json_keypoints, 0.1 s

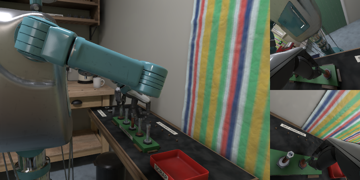R 432 -66 115, 0 0 -100, 88 -48 0, 6, tips 15 32 124, 15 62 125, 6 43 75. L 431 159 114, -1 0 -100, 84 54 0, 5, tips 15 -32 125, 16 -61 126, 6 -44 75. Base. Camera 37 -815 422, 43 88 -21, 90 -43 4
{"right": {"points": [432.1, -65.6, 235.1, 421.0, -59.4, 115.1, 443.8, -71.9, 115.1], "thumb": [15.2, 32.0, 124.3], "index": [15.4, 62.5, 125.2], "middle": [6.3, 43.4, 74.5]}, "left": {"points": [431.7, 159.0, 234.1, 441.7, 165.7, 114.1, 420.6, 152.3, 114.2], "thumb": [15.2, -32.3, 124.7], "index": [15.5, -60.9, 126.1], "middle": [6.2, -43.6, 74.6]}, "base": [0.0, 0.0, 0.000]}

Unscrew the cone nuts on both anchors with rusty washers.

{"right": {"points": [433.0, -65.6, 234.6, 422.9, -61.9, 114.5, 443.5, -69.4, 114.6], "thumb": [15.2, 33.4, 124.3], "index": [15.5, 59.5, 125.1], "middle": [6.2, 44.2, 74.2]}, "left": {"points": [431.5, 158.8, 233.5, 438.5, 165.2, 113.5, 423.3, 152.2, 113.6], "thumb": [15.7, -36.3, 123.2], "index": [16.0, -56.4, 124.6], "middle": [6.2, -44.3, 74.0]}, "base": [0.0, 0.1, 0.000]}
